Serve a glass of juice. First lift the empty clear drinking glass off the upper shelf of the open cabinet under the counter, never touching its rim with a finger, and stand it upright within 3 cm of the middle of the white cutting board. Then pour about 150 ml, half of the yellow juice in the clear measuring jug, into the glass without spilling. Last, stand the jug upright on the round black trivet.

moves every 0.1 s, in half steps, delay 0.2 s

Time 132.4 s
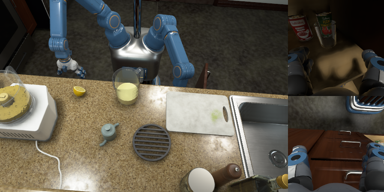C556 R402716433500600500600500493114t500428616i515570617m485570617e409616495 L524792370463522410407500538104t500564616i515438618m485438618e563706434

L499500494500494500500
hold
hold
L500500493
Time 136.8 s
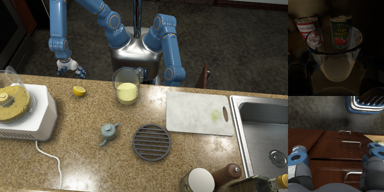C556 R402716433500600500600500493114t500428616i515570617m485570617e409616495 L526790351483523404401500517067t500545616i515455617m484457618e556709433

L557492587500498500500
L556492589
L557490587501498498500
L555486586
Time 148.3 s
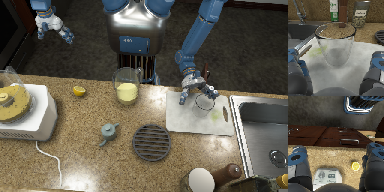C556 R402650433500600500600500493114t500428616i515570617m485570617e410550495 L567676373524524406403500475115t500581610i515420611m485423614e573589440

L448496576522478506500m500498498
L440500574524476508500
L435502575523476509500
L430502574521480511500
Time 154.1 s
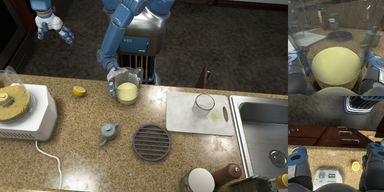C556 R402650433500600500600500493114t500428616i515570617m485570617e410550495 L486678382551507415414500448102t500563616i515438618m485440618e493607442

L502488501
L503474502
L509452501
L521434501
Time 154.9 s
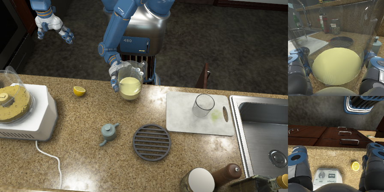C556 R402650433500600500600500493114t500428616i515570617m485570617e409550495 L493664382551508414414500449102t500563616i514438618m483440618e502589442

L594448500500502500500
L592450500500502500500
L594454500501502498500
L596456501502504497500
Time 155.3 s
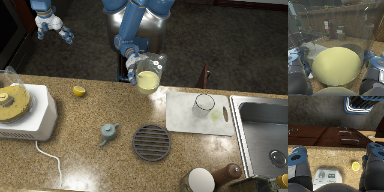C556 R402650433500600500600500493114t500428616i515570617m485570617e409550495 L513652382548508413412500452102t500563616i514438618m484440618e516575443

L599462500504504493500
L600470501506502490500
L603478501510502487500
L603486501511504486500
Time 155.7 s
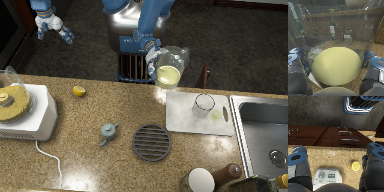C556 R402650433500600500600500493114t500428616i515570617m485570617e409550495 L535644382546508412411504454102t500563616i515438618m484440618e531566447

L603490501512504484500
L603490501515504483500
L603490501515504483500
L605492502513504482500
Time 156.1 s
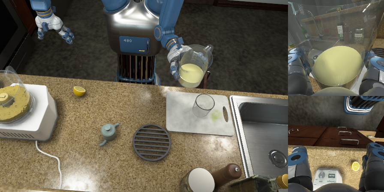C556 R402650433500600500600500493114t500428616i515570617m485570617e409550495 L557642382544512411411518458102t500563616i515438618m484440618e545560451

L605494502514504481500
L600494501514504481500
L587500500516502482500
L570506501515502483500
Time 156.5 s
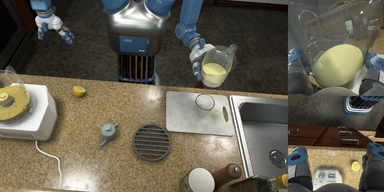C556 R402650433500600500600500493114t500428616i515570617m485570617e409550495 L580641382543516411413535464102t500563616i515438618m484440618e556558455

L547506501511502486500e509506496
L528504501506500490500e500504496
L509500501e499502497
hold
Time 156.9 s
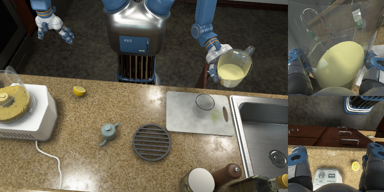C556 R402650433500600500600500493114t500428616i515570617m485570617e409550495 L594642382544520412417548470102t500563616i515438618m484440618e559559455

hold
L499498502
hold
hold
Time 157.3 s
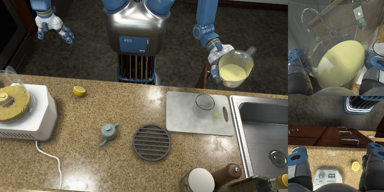C556 R402650433500600500600500493114t500428616i515570617m485570617e409550495 L595643382544520413418549470102t500563616i515438618m484440618e559559455

L500502500502502497500
L502510501504502493500
L503522499510502487500
L504532498513500482500
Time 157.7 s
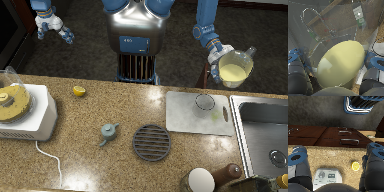C556 R402650433500600500600500493114t500428616i515570617m485570617e409550495 L595643382544520412419550471102t500563616i515438618m484440618e559560454

L501542498515500479500
L498546499516500477500
L496546500516500477500
L496538500515500479500
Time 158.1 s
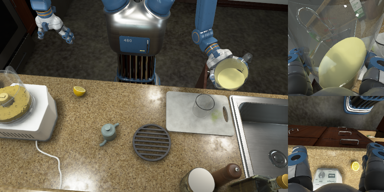C556 R402650433500600500600500493114t500428616i515570617m485570617e409550495 L595652381546523415426564477102t500563616i515438618m485440618e555566447

L497516501512500484500
L498496503511500486500e478498498
L498486503511500486500
L497484501511500486500
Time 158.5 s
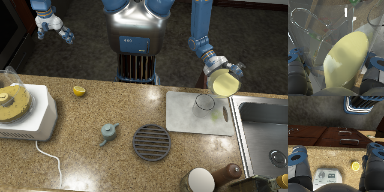C556 R402650433500600500600500493114t500428616i515570617m485570617e409550495 L595658381550526417436575485102t500563616i515438618m485440618e550570443

L500484500510500487500
L498486499507500488500
L499488502506500490500
L497488501505500492500t500478502m501520501
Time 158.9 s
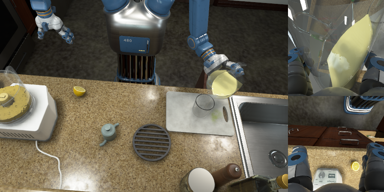C556 R402650433500600500600500493114t500428616i515570617m485570617e409550495 L594655381552528419444583492102t500563616i515438618m485440618e546568444

L497490501505500492500
L497490501504500493500
L500492500503500495500
L500494500503500495500
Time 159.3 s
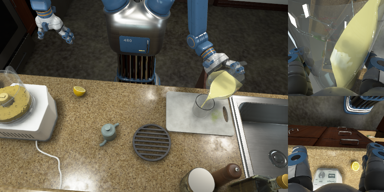C556 R402650433500600500600500493114t500428616i515570617m485570617e409550495 L594654380554528421450586496102t500564616i516439618m485440618e544567445

L497494501502500497500i500516502
L497494501502500497500
L499494502502498497500
L499494502
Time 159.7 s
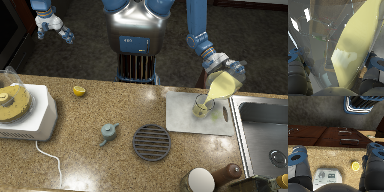C556 R402650433500600500600500493114t500428616i515570617m485570617e409550495 L594653380555528421453588498102t500564616i516439618m485440618e543566445

L499494502501500498500
L499494502502500497500
L499496502502500497500
L498496499
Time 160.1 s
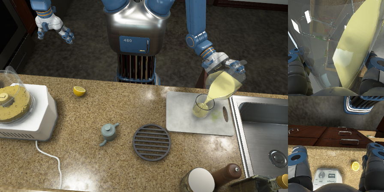C556 R402650433500600500600500493114t500428616i515570617m485570617e409550495 L594652380556528422454589500102t500564616i515439618m485440618e542566446

L498496499501500498500
hold
L499496502501500498500
L499496502501500498500
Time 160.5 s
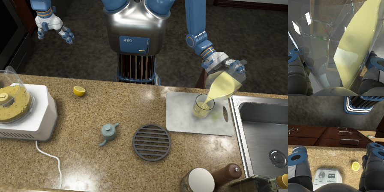C556 R402650433500600500600500493114t500428616i515570617m485570617e409550495 L593652380556528422456590501102t500564616i515439618m485440618e541566446

L499496502501500498500
L499496502501500498500
hold
hold
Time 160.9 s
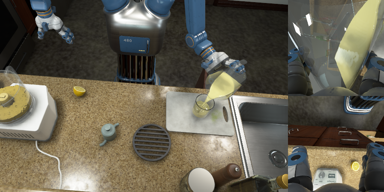C556 R402650433500600500600500493114t500428616i515570617m485570617e409550495 L593651380557528423457590502102t500564616i515439618m485440618e540566446

hold
hold
hold
hold
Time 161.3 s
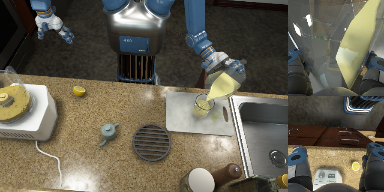C556 R402650433500600500600500493114t500428616i515570617m485570617e409550495 L593651380557528423457590502102t500564616i515439618m485440618e540565446

hold
hold
hold
hold
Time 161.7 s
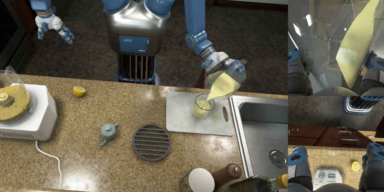C556 R402650433500600500600500493114t500428616i515570617m485570617e409550495 L593651380557528423457590502102t500564616i515439618m485440618e540565446

hold
hold
L501502503495500504500
L502506504492500509500
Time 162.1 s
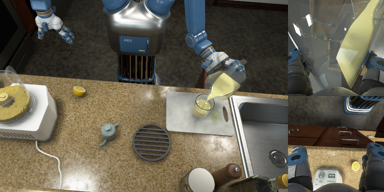C556 R402650433500600500600500493114t500428616i515570617m485570617e409550495 L593651380557528423457590502102t500564616i515439618m485440618e540565446

L504512505489500514500m500521501
L505514503487500518500
L504518505485502521500
L504516505482500522500
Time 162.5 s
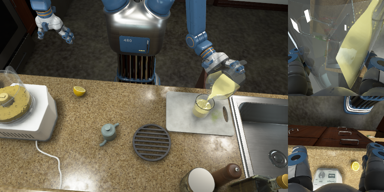C556 R402650433500600500600500493114t500428616i515570617m485570617e409550495 L594654381555528421450587496102t500564616i515439618m485441618e545567445

L502514504486500519500
L502510501492500514500
hold
L499500502
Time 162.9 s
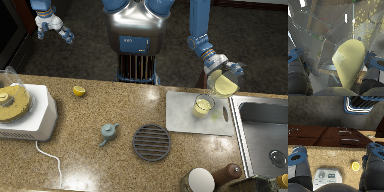C556 R402650433500600500600500493114t500428616i515570617m485570617e409550495 L594657381550527418438577487102t500564616i515439618m484441618e550570444

hold
hold
hold
hold
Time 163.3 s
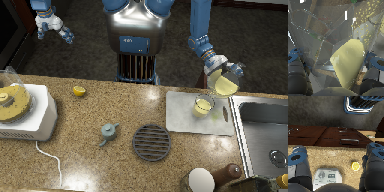C556 R402650433500600500600500493114t500428616i515570617m485570617e409550495 L595658381550527418437577486102t500564616i515439618m484441618e550570444

hold
hold
hold
hold
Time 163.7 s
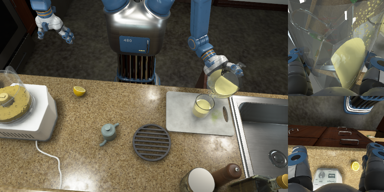C556 R402650433500600500600500493114t500428616i515570617m485570617e409550495 L595658381550527418437577486102t500564616i515439618m484441618e550570444

hold
hold
hold
hold
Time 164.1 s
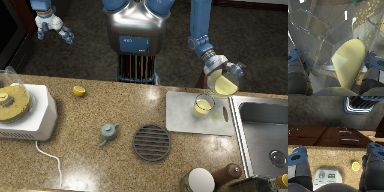C556 R402650433500600500600500493114t500428616i515570617m485570617e409550495 L595658381550527418437577486102t500564616i515439618m484441618e550570444

L499492502496500502500
L501486503493500507500
L502474504489500514500
L502462504484500518500
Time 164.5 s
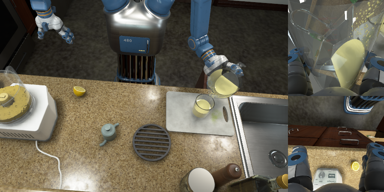C556 R402650433500600500600500493114t500428616i515570617m485570617e409550495 L594657381550526417436575485102t500564616i515439618m484441618e551569444

L504452505481500523500
L502446504478500528500
L495448497477502530500
L483454489478502528500
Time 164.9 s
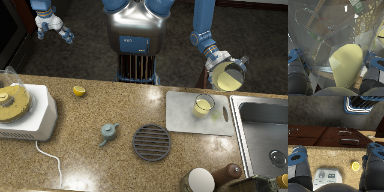C556 R402650433500600500600500493114t500428616i515570617m485570617e409550495 L595649382546523414425562477102t500564616i515439618m484441618e558562452

L457468471481506526500e495490511
L432482453484510525500
L414496442486512522500
L412502441488512519500
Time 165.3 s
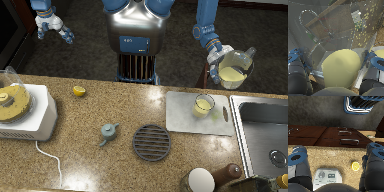C556 R402650433500600500600500493114t500428616i515570617m485570617e410550495 L589641377539519410413541471102t500564616i515438618m484441618e558559455

L412504441488512519500
L412504441488512519500
L412504441489512517500
L412502441489514517500
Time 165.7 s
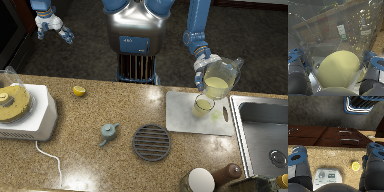C556 R402650433500600500600500493114t500428616i515570617m485570617e410550495 L570641364528515405406524476102t500564616i515438618m484441618e553564448

L412504441488514519500e469532471
L414506442489512517500i501515502m502521501
L413514443491510515500
L413522443494508513500
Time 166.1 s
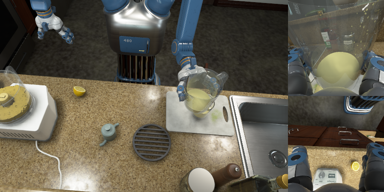C556 R402650433500600500600500493114t500428616i515570617m485570617e410550495 L551643350517510402402509484102t500564616i515438618m484441618e546572442

L415532447495506508500
L418540449497504505500
L422550451
L427556455
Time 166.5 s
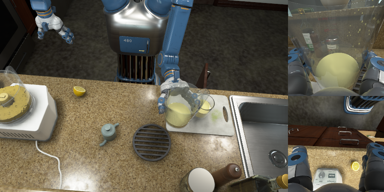C556 R402650433500600500600500493114t500428616i515570617m485570617e410550495 L532649337511507401401500489102t500564616i515438618m484441618e537584434

L436554463498502499500
L450550471
L470548484
L487548494
